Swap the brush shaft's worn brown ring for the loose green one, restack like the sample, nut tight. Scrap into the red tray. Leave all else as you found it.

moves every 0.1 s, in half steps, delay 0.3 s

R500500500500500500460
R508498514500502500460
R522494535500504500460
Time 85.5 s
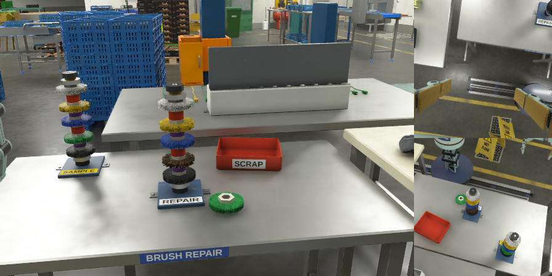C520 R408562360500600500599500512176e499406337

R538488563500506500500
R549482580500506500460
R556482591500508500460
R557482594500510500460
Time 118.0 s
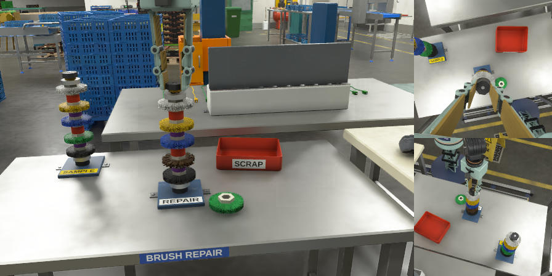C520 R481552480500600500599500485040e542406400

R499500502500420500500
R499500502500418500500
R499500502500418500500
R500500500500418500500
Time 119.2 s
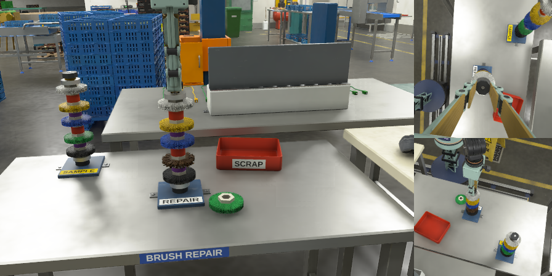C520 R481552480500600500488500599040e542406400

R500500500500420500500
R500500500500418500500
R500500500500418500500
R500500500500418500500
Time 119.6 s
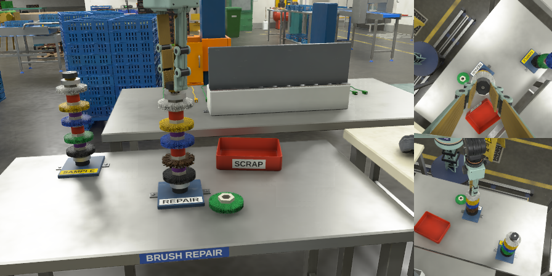C520 R481552480500600500433500574040e542406400

R500500500500418500500
R500500500500418500500
R500500500500420500500
R500500500500430500500
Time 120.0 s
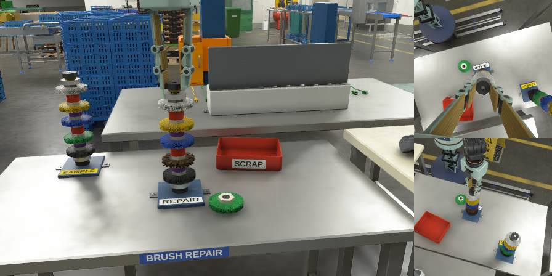C520 R481552480500600500402500521040e542406400

R500500500500460500500
hold
R500500500500498500500
hold
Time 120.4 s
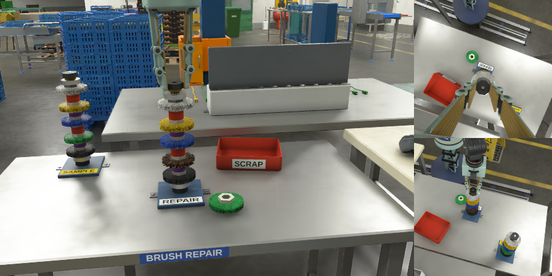C520 R481552480500600500407500464040e542406400

hold
R500500500500500500514
hold
hold
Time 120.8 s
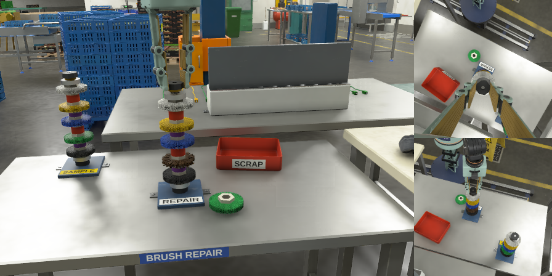C520 R481552480500600500409500459040e542406400

hold
R500500500500510500500
R500500500500542500500
R500500500500570500500
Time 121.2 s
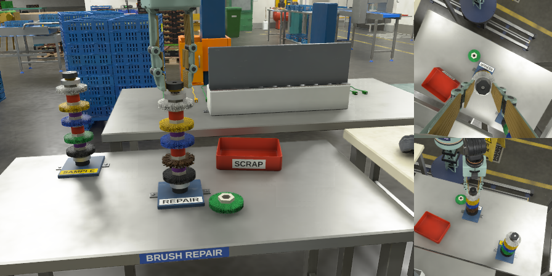C520 R481552480500600500409500459054e542406400

R500500500500580500500
R500500500500582500500
R500500500500582500500
R500500500500582500500
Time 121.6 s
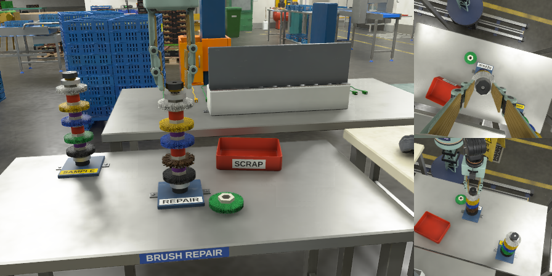C520 R481552480500600500401500486054e542406400

R500500500500580500500
R500500500500580500500
R500500500500582500500
R500500500500582500500
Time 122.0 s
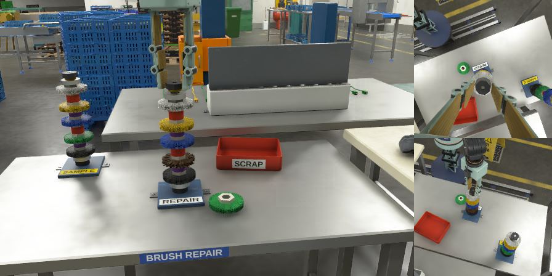C520 R481552480500600500411500546054e542406400

R500500500500582500500
R500500500500580500500
R500500500500580500500
R499500502500582500500
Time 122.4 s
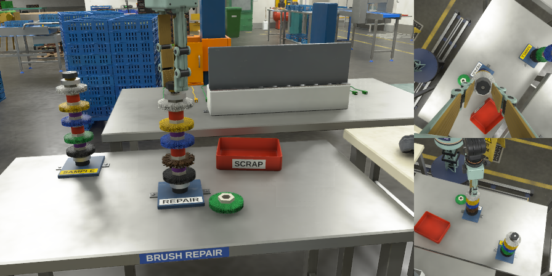C520 R481552480500600500454500589054e542406400

R499500502500582500500
R500500500500580500500
R501500498500580500500
R500500500500582500500
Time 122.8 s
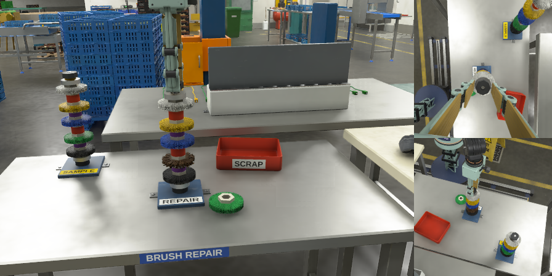C520 R481552480500600500514500599054e542406400

R500500500500582500500
R500500500500580500500
R500500500500580500500
R500500500500582500500
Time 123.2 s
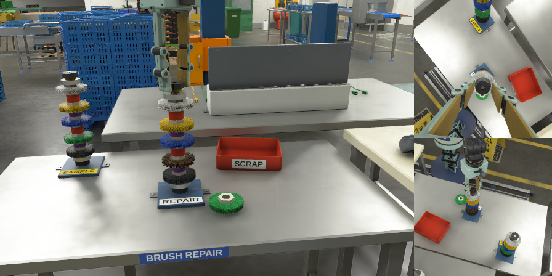C520 R481552480500600500568500573054e542406400

R500500500500582500500
R500500500500580500500
R500500500500580500500
R500500500499582502500
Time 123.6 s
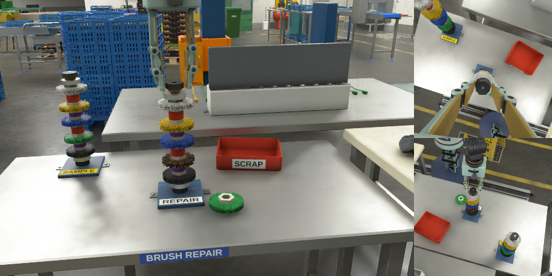C520 R481552480500600500598500520054e542406400

R500500500499582502500
R500500500500582500500
R498500499500580500500
R500500500500580500500
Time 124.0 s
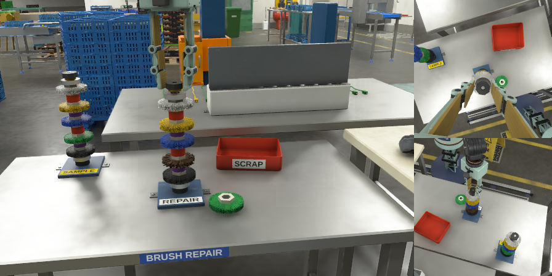C520 R481552480500600500592500460054e542406400

R502500501500582500500
R500500500500582500500
R498500499500580500500
R500500500500580500500
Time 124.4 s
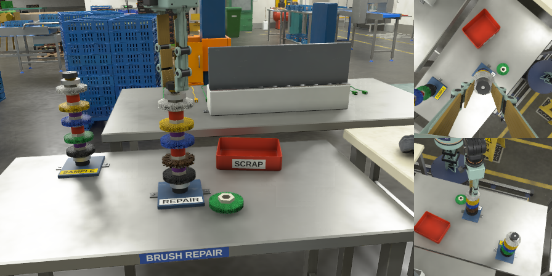C520 R481552480500600500552500414054e542406400

R500500500500582500500
R500500500500564500500
R500500500500530500500
hold
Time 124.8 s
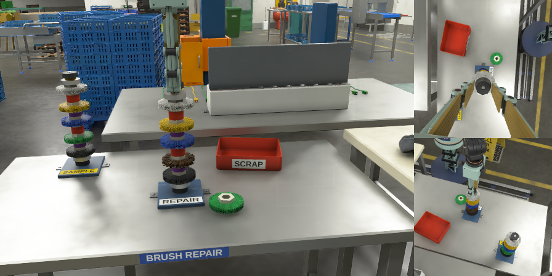C520 R481552480500600500493500400054e542406400

hold
hold
R500500500500500500460
R500500500500500500460
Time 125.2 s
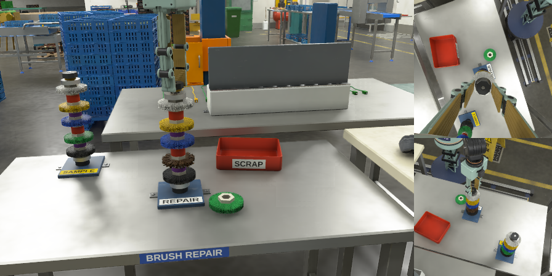C520 R481552480500600500464500407054e542406400

R500500500500500500460
R500500500500500500460
R499500502500500500490
R499500502500500500490
R499500502500480500490
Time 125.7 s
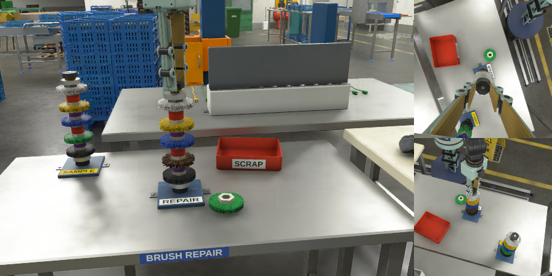C520 R481552480500600500464500407040e542406400

R499500502500448500500
R499500502500424500500
R500500500500416500500
R500500500500416500500
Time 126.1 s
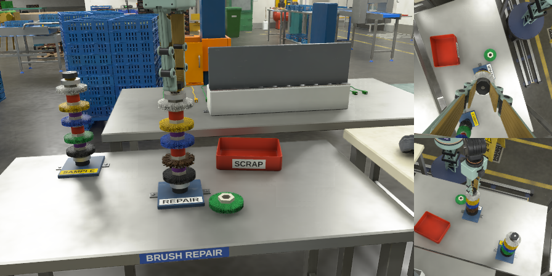C520 R481552480500600500470500405040e542406400

R500500500500418500500
R500500500500418500500
R500500500500418500500
R500500500500416500500
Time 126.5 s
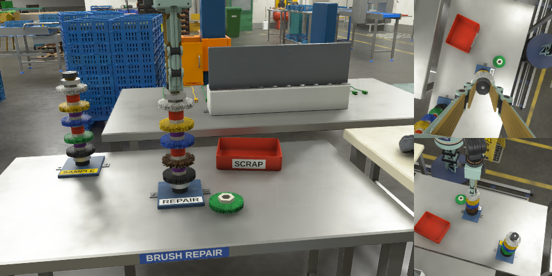C520 R481552480500600500528500404040e542406400

R500500500500416500500
R500500500500418500500
R500500500500418500500
R500500500500418500500
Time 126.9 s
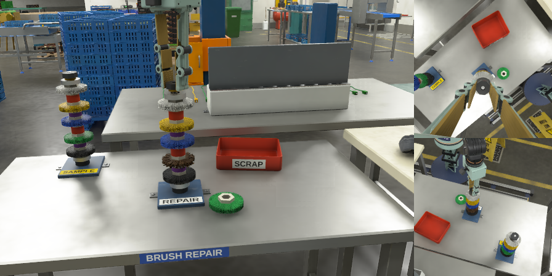C520 R481552480500600500579500439040e542406400

R500500500500418500500
R500500500500418500500
R500500500500418500500
R500500500500418500500
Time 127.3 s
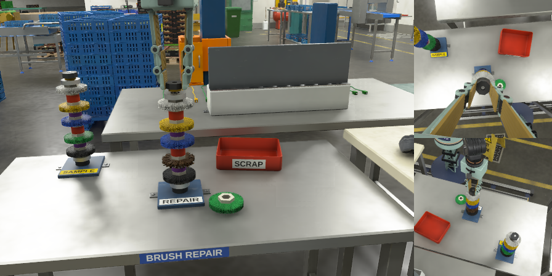C520 R481552480500600500600500496040e542406400

R500500500500416500500
R500500500500416500500
R500500500500418500500
R500500500500418500500
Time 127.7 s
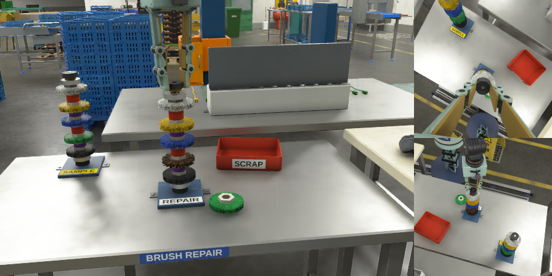C520 R481552480500600500584500555040e542406400

R500500500500418500500
R500500500500418500500
R500500500500418500500
R500500500500418500500
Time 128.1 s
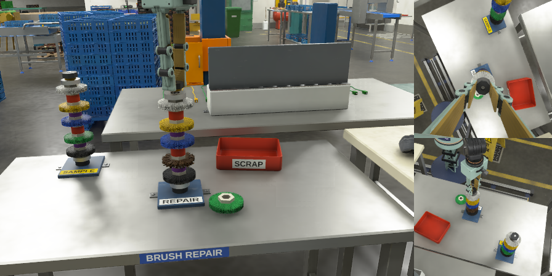C520 R481552480500600500535500594040e542406400

R500500500500416500500
R500498500500416500500
R500498500500418500500
R500498500500418500500
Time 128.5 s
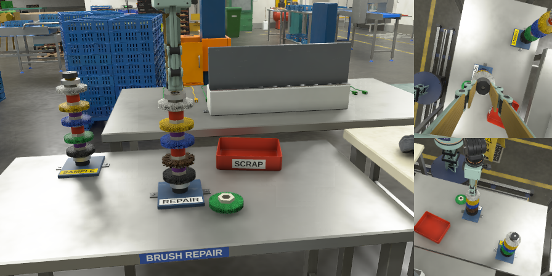C520 R481552480500600500474500597040e542406400

R500496500500418500500
R500496500500418500500
R500494500500418500500
R499494502500436500500
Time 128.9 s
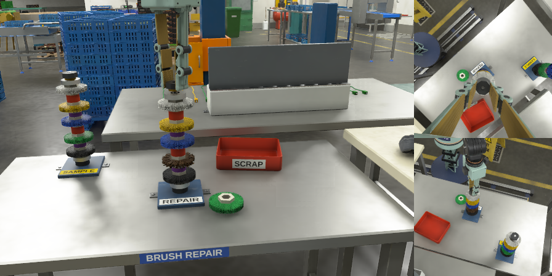C520 R481552480500600500422500563040e542406400

R499494502500468500500
hold
hold
R500476500
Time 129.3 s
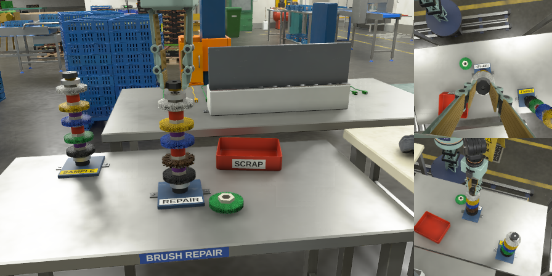C520 R481551480500600500401500511040e542405400

R504450497500502500500
R520440488502510501500
R540452479502518501500
R557480468500526500500
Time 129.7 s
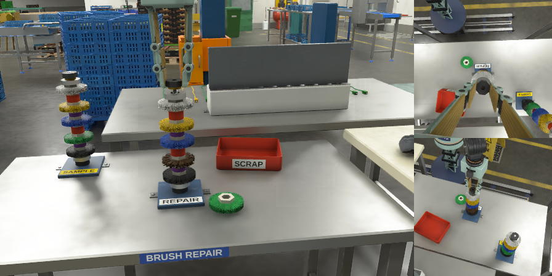C520 R481549480500600500400500507040e542405400

R567512462497534498500
R565546463497536498500
R556564470497536498500
R549574470498536499500
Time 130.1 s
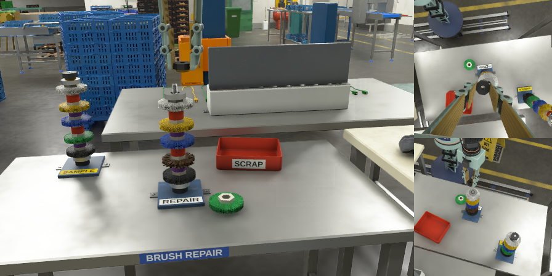C520 R488540476499600502402499519040e550396393

R548580472499536497500
R550580473499536497500
R549578475498536499500
R548578472500536500500
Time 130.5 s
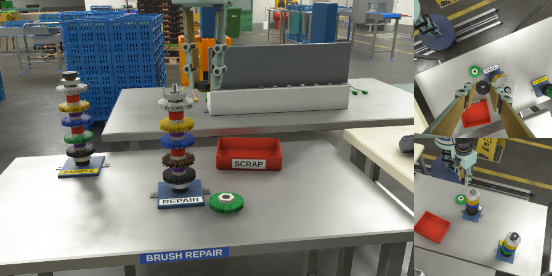C520 R501552469499600500411499545040e554394393

R546578471500536500500
R548580472501536498500
R549578475499536497500
R547578474498536499500
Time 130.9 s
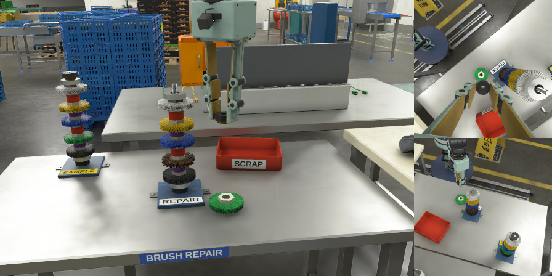C520 R511570463499600500427499568040e554397398

R548578472498536499500
R548578472501536498500
R548578472501536498500
R548578472500536500500
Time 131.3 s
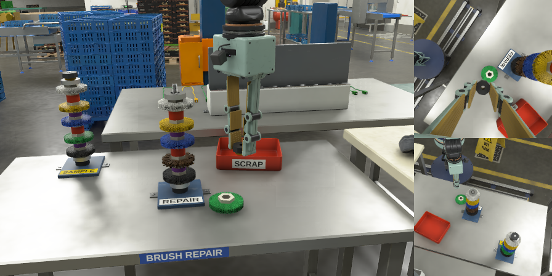C520 R522587457499600500448500586040e554402405

R547580474500536500500
R547578474500536500500
R544574474499534497500
R531562481499524497500
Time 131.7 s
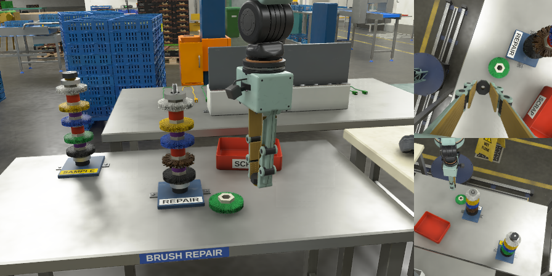C520 R532605451499600500474500596040e554410413

R518548489501512498500
R506526497500504500500
hold
hold
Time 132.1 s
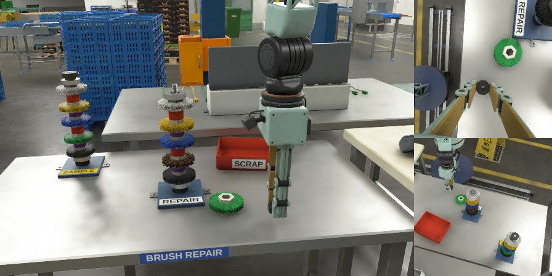C520 R541621446500600500497500600040e553421423

hold
R500500500500500500540
R500500500500500500540
R500500500500500500540
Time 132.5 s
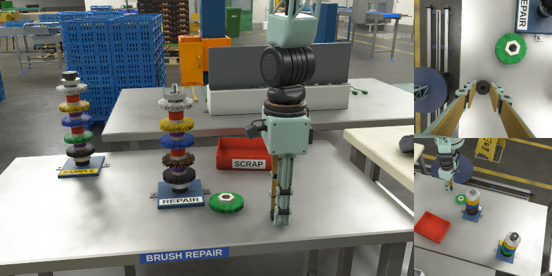C520 R542624446500600500499500600040e553424425

R500500500500500500540
R500500500500500500540
R500500500500500500540
R500500500500500500528
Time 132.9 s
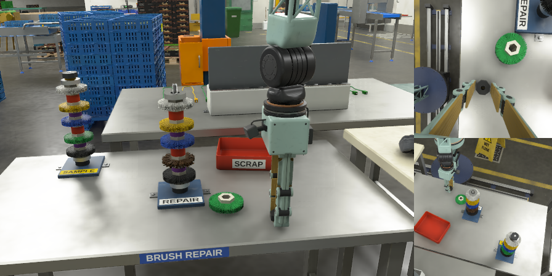C520 R542624446500600500499500600056e553424425

hold
hold
hold
R491492504500504500500
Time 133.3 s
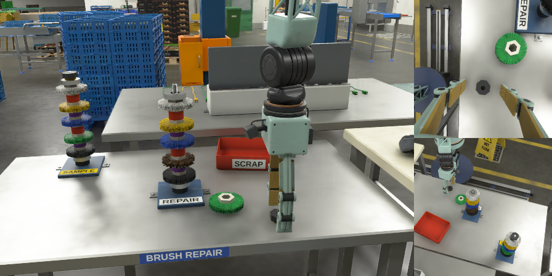C520 R542624446500600500499500600112e553424425

R474478509500512500500
R454464516500522500500
R440452521500530500500
R431444525500534500500
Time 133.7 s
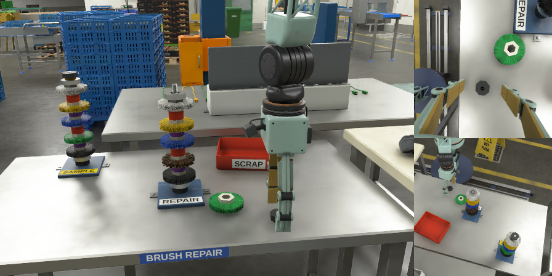C520 R540623446500600500501500600112e552423425

R428438526500536500500
R426440525500536500500
R426442525500536500500
R428442526499534502500
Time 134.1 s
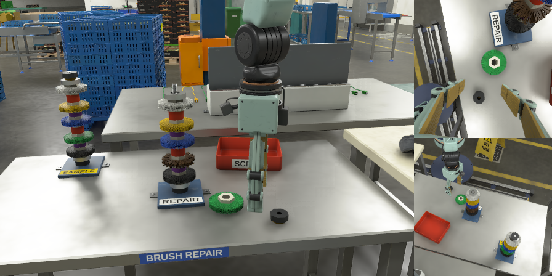C520 R527612451500600500524500597112e549417417

R427442528501534503500
R428440526501536503500
R430442527501536503500
R434444532499534502500
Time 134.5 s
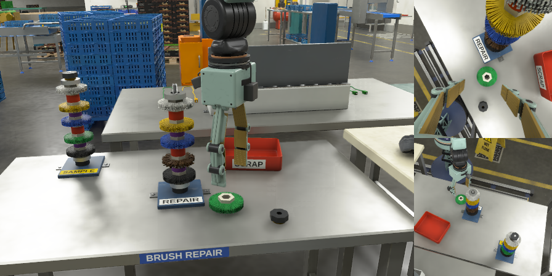C520 R512599457501600500549500587112e544412409

R436442535499534502500
R442440541502536501500
R447440546502536501500
R451440550501536503500
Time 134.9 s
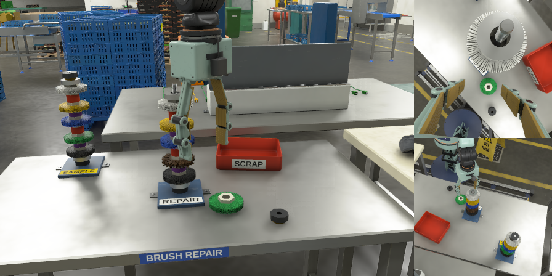C520 R497586463501600499571500570112e541410404

R458442554501534503500
R466448552501530503500
R476462542502524501500
R487478527502514501500
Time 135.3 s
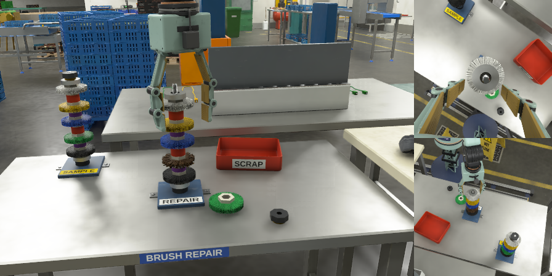C520 R485572473501600500588500548112e539410403

hold
hold
R500502500
hold
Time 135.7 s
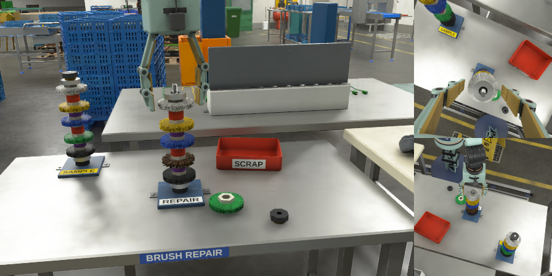C520 R481565480501600500594500535112e539411404

R500500500500500500460
R500500500500500500460
R500500500500500500460
hold
R500500500500500500460
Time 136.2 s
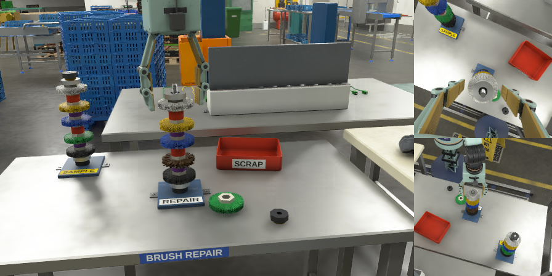C520 R481565480500600500594500535112e539411404

R500500500500500500460
R500500500500500500490
R500500500500500500490
R500486500500500500490
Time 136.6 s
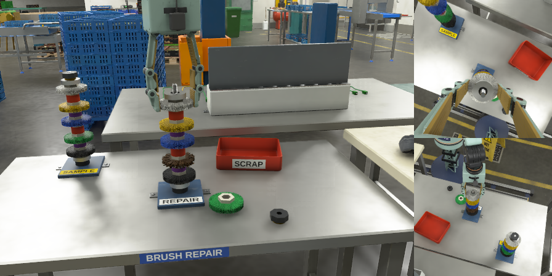C520 R481565480500600500594500535084e539411404

R500462500
R500432500
R500410500
R496406500498504499500
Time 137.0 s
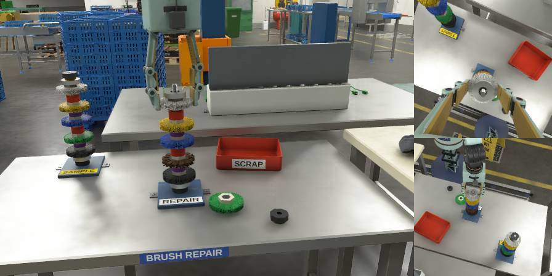C520 R481563480500600500594500535084e539411404

R486420504498508499500
R472448509498516499500
R455476514498526499500
R446498515500534500500
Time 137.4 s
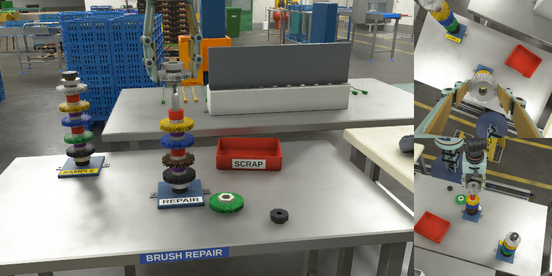C520 R480544480500600501594500533084e543403399

R443510516500536500500
R446514513502538501500
R449520513501538503500
R457526510501536503500
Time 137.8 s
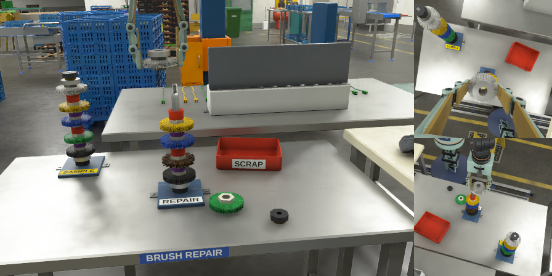C520 R471540483501600499599499513084e539406399

R464532512503536504500
R468540507502538501500
R474544506502538501500
R476550505502536501500
